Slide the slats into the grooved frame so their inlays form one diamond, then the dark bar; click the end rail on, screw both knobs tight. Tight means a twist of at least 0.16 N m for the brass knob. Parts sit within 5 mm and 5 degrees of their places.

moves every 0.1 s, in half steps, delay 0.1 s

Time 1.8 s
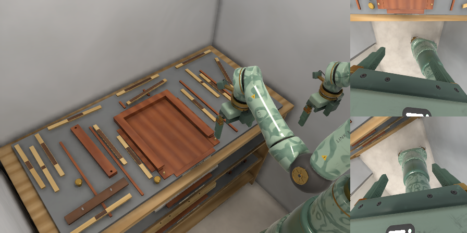C549 R637712437500600500590500544110e709645444 L556697409500600500590500543110e585650343

hold
B500501499
B501505498
B502510496
B502516495
R496500498 B503521493
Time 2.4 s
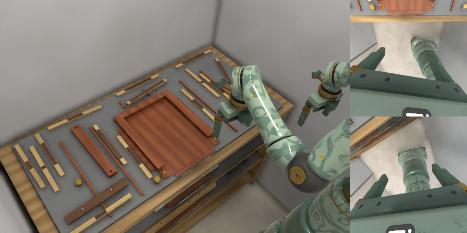C549 R636712437499600500590501544110e707645443 L555696409499600500590501543110e583650343

B504525491
B504530489
B505534487
B506538486
B507541485
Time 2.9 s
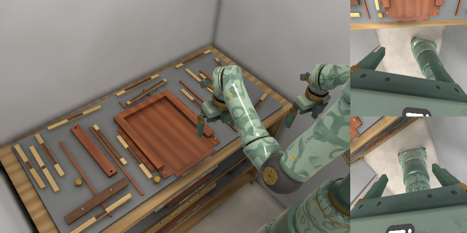C549 R623712433499600500592501540110e696645438 L541697409499600500592500539110e568650342

B507545483
B507548482
B507550482
B508551481
B509552480
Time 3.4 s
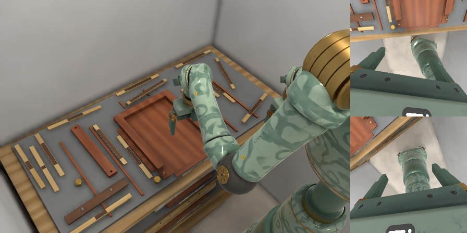C549 R602712429500600500594500534110e676645429 L519697410500600500594500533110e543650341

B509553480
B508554481
B508553481
B508552481
L501498498 B508551481
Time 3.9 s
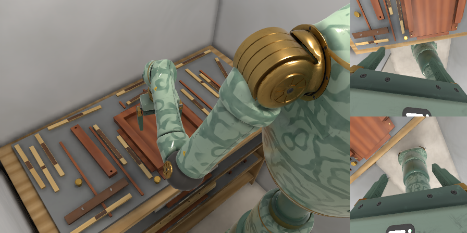C549 R578712426500600500596500527110e653645421 L494697413500600500597500526110e513650343

B508549481
B507547482
B507545484
B506541485
B506537486
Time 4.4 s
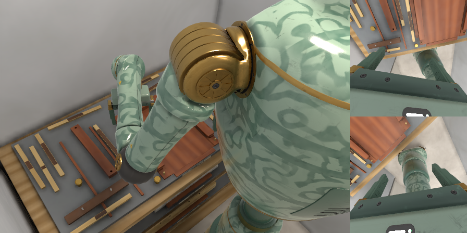C549 R557712425500600500598500521110e631645415 L472697418500600500598500520110e486650346

B505533488
B504529489
B504525491
B503520493
B502515495
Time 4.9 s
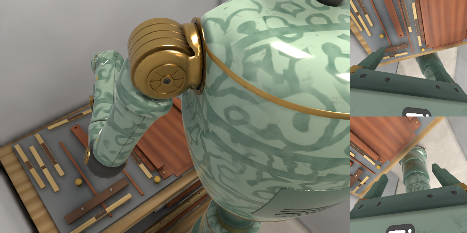C549 R545712425500600500599500517110e616645411 L460697421500600500599500516110e469650350

B501510496
hold
hold
hold
hold
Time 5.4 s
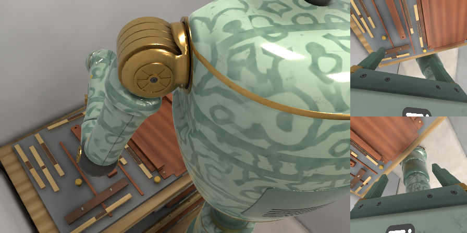C549 R541712425500600500599500516110e612645410 L456697422500600500599500515110e464650350

hold
hold
L500500500
L508502505501502498500
L521506516501504494500e490496512
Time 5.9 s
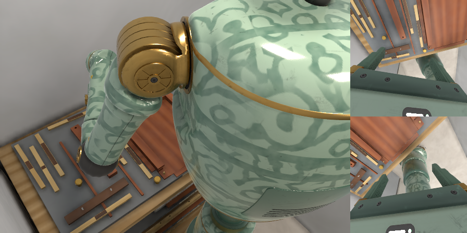C549 R541712425500600500599500516110e612645410 L456697422500600500599500515110e464650350

L535514524499506490500e479490522
L545522530498508485500e474486531
L551528535497510482500e469482537
L552534530496508481500e463478543
L544538523493504481500e458470544
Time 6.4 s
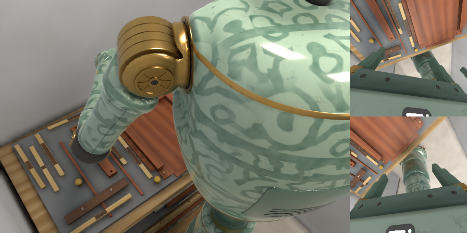C549 R541712425500600500599500516110e612644410 L466702428510599499599490509110e459648357

L526544514491500485500e454464547
L501548506490492489500e451458545
L471550498490484494500e450452542
L438546494489476498500e451446537
L407542491492470505500e451446533
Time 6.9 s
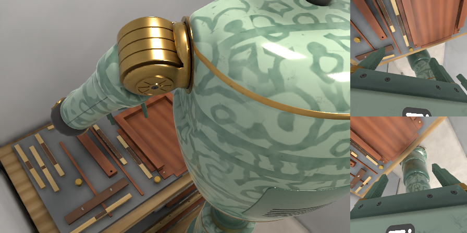C549 R541712425500600500599500516110e612645410 L468715432522597490597480516110e448638369

L379534490495466511500e454446525
L360522490498462518500e458446518
L351508489503462521500e462450512
L352498487507466523500e466454505
L366490487508470521500e473460502
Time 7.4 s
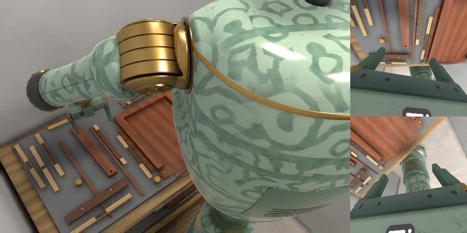C549 R541712425500600500599500516110e612645411 L434722429512599494588492547110e436624376

L387486488507476519500e480470502
L416486490506482513500e487478499
L451490495504490509500e491488499
L481494497
hold
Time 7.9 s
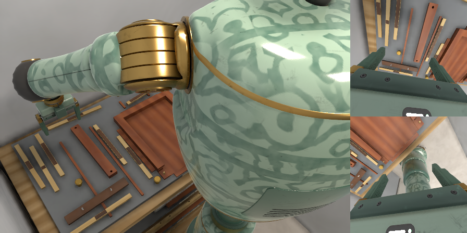C549 R541712425500600500599500516110e612644410 L411719427500600500579500561110e431617376

L501500498500500500500
L502500501
R502500501500500500460
R507500507500498500460
R517500515501496498460
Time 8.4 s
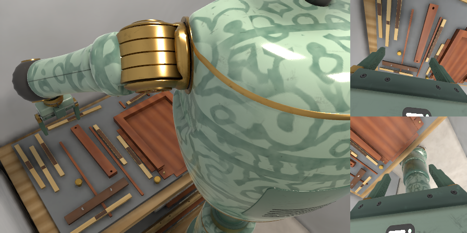C549 R542712425500600500599500516080e612645411 L411719427500600500579500561110e431617376

R535500531501492498460
R553502547501490498460
R568502561502486497460
R575502568500484496460
R579504571501484494487
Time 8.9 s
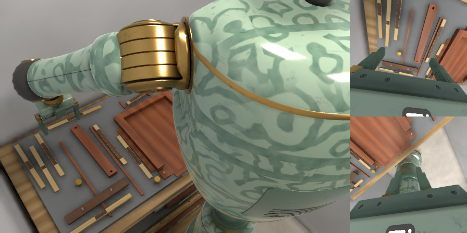C549 R554713436502600501597498525028e620642414 L411719427500600500579500561110e431617376

R579504571503484495500
R579504571502482497500
R579502573502482497500
R577502572503484495500
R577502572503484495500
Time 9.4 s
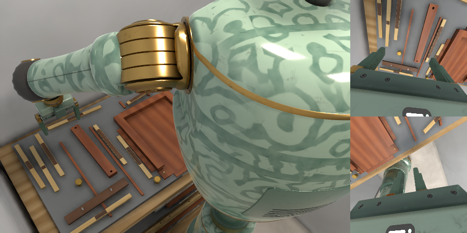C549 R575714456505600504591494540024e631636419 L411719427500600500579500561110e431617376

R579504571501484494500
R579504571501482494500
R577502572502482497500
R576502571502484497500
R571502564503484495500
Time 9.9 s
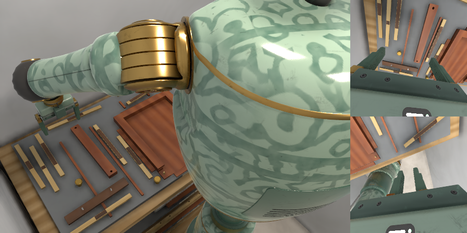C549 R595715475509599506584489554024e636631423 L411719427500600500579500561110e431617376

R562502555503486495500
R544500542502490497500
R527500524501494498500
R511500512
R505500503
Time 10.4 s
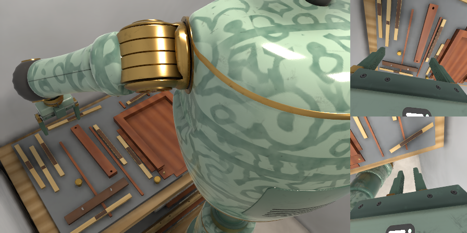C549 R608716487511599508578486561024e634628426 L411719427500600500579500561110e431617376

hold
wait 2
R498506499 L501506498
R500516500e499520497 L501516498e503524492
R500530500e501542494 L501530498e502544489
R501542498e501556491 L501542498e502556489
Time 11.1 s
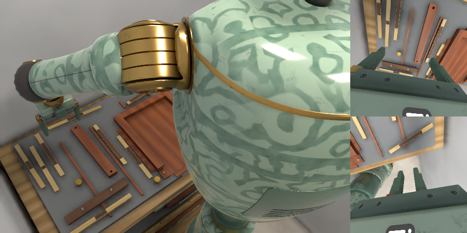C549 R608717487511599508578486561024e634629426 L411720427500600500579500561110e432619376

R500550500e494558491 L500550500e508560495
R500556500e488558493 L500556500e512562500
R500550500e493554493 L500550500e508556498
R501546498e496550495 L501546498e505552496
R501540498e500546496 L501540498e500546496
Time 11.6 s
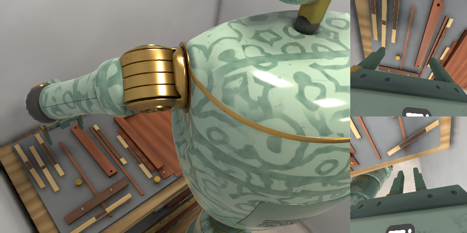C549 R608731487511599508578486561024e632644424 L411734427500600500579500561110e434634374

R498538499e500548496 L501540498e500546496
R500542500e498548496 L500542500e502548497
R500544500e498548496 L500544500e504550498
R500542500e499548494 L500542500e502548497
R500542500e497550493 L501542498e502550497
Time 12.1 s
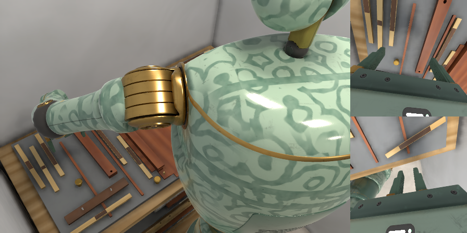C549 R608742487511599508578486561024e631657423 L411745427500600500579500561110e434647374

R501542498e499550494 L501540498e503548495
R501538498e499550494 L500538500e501548494
R500532500e504548493 L500532500e498544492
R500522500e504540493 L501522498e496534491
Re501522494 Le498518492
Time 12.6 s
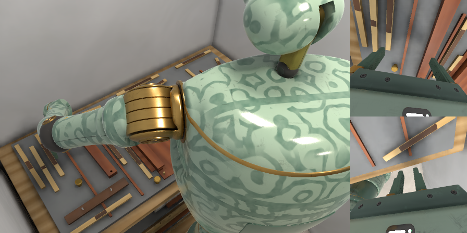C549 R608752487511599508578486561024e631670422 L411755427500600500579500561110e434660372

hold
hold
hold
hold
hold
hold
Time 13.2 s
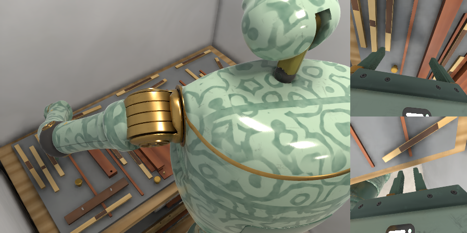C549 R608754487511599508578486561024e631673421 L411757427500600500579500561110e434662371

R500498500
Re504508498 Le497504498
hold
Re509514496 Le492506495
Re511514497 Le491506492
R501500498e511518497 Le489508491
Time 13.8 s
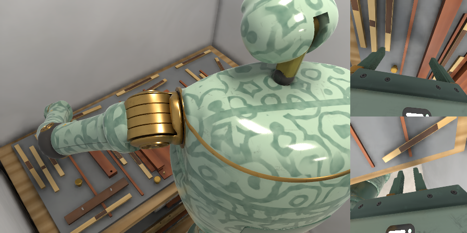C549 R608754487511599508578486561024e632674421 L411757427500600500579500561110e433663370

Re511516497 Le489506491
Re513518499 L500498500e488508493
Re513520499 Le488510490
Re513524499 Le488510490
Re513524499 Le488510490
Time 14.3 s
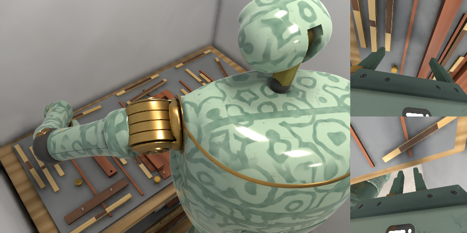C549 R608754487511599508578486561024e635679420 L411757427499600500579500561110e430665367

Re514526500 Le486512491
R500498500e513528501 L498498499e486512489
Re513530501 Le485514490
Re513530501 Le485512490
Re513530501 Le485514490
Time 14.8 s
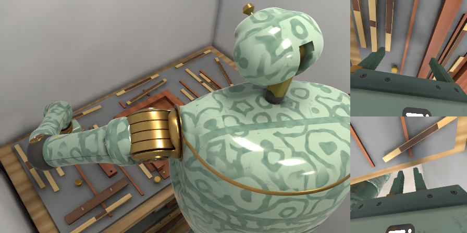C549 R608753487511599508578486561024e638687420 L411757427500600500579500561110e426668364

R500498500e512532503 Le486514491
R500498500500498500500e514534504 Le486516491
Re513534506 Le486516491
R500500500500500500500e512532507 Le486516491
Re511532509 Le486514491
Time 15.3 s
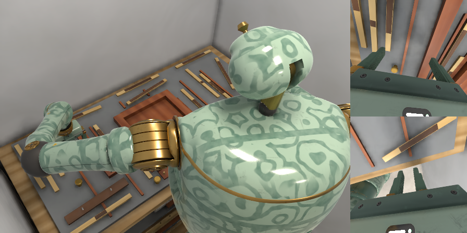C549 R608753487511599509578486562024e642695421 L411757427499600500579500561110e422672362

Re511534509 Le488514493
R501498498e511534509 Le488514493
Re510532511 Le490514494
Re509530513 L498498499e490514494
Re509528513 Le490514494
